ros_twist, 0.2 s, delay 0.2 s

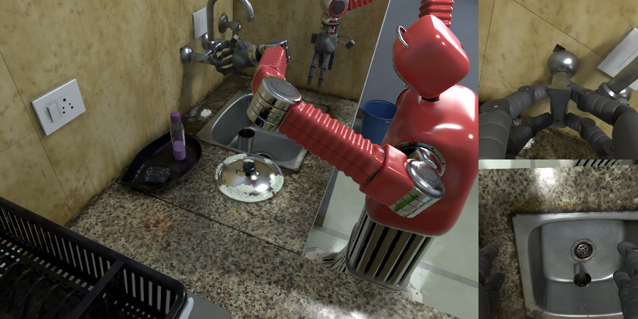R 389 -266 1060, 0 0 -100, 0 100 0, 126, tips 18 -74 147, 18 74 147, -18 74 147, -18 -74 147. L 718 -90 1116, 95 -9 -31, 7 -87 48, 12, tips 19 14 145, 18 -14 145, -18 -12 144, -18 14 145. Camera 192 880 1607, 31 -69 -65, -91 -42 3

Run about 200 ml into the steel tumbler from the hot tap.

right_twist: {linear: {x: 0.000, y: 0.000, z: 0.000}, angular: {x: 0.00, y: 0.00, z: 0.00}}
right_gripper: {position: 0.126}
right_thumb: {thumb_x: 0.000, thumb_y: 0.000, thumb_z: 0.000}
right_index: {index_x: 0.000, index_y: 0.000, index_z: 0.000}
right_middle: {middle_x: 0.000, middle_y: 0.000, middle_z: 0.000}
right_ring: {ring_x: 0.000, ring_y: 0.000, ring_z: 0.000}
left_twist: {linear: {x: 0.000, y: 0.007, z: -0.013}, angular: {x: -0.73, y: -0.01, z: 0.02}}
left_gripper: {position: 0.000}
left_thumb: {thumb_x: 0.000, thumb_y: 0.000, thumb_z: 0.000}
left_index: {index_x: 0.000, index_y: 0.000, index_z: 0.000}
left_middle: {middle_x: 0.000, middle_y: 0.000, middle_z: 0.000}
left_ring: {ring_x: 0.000, ring_y: 0.000, ring_z: 0.000}
